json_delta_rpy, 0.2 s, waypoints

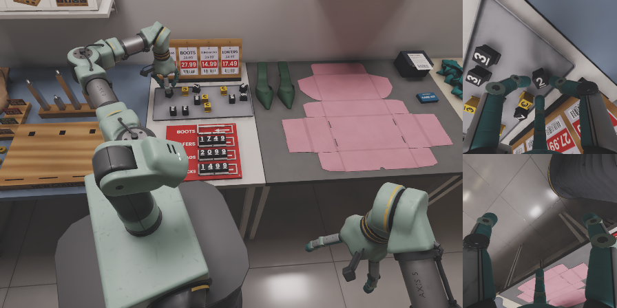R 412 -184 255, 0 0 -100, 0 100 0, 142, tips 0 -82 147, 71 41 147, -71 41 147. L 223 700 57, 0 0 -100, -74 67 0, 35, tips 0 26 146, 22 -13 146, -22 -13 146. Base. Camera 76 -242 915, 25 50 -83, 92 -39 4

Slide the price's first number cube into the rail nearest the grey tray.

{"right": {"position": {"x": -0.2, "y": 0.3, "z": 0.1}, "rotation": {"roll": 0.1, "pitch": -0.1, "yaw": 0.0}}, "left": {"position": {"x": 0.9, "y": 1.0, "z": -21.2}, "rotation": {"roll": 0.5, "pitch": -0.2, "yaw": -3.1}, "thumb": {"thumb_x": 0.0, "thumb_y": -0.6, "thumb_z": -0.1}, "index": {"index_x": 0.0, "index_y": -0.1, "index_z": 0.0}, "middle": {"middle_x": 0.0, "middle_y": 0.1, "middle_z": -0.3}}, "base": {"forward": -0.1, "left": 0.2, "turn_left": 0.0}}
